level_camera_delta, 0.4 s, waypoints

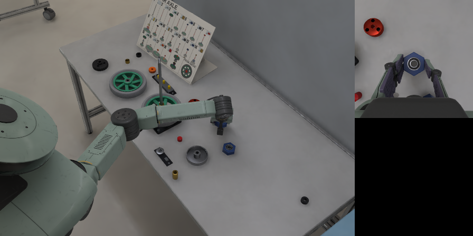R 184 1277 1120, 8 87 49, 99 0 -16, 49. Base. Camera 1334, 0 75 66, 100 0 0

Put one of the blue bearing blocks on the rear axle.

R424356516500491500491 B500500500
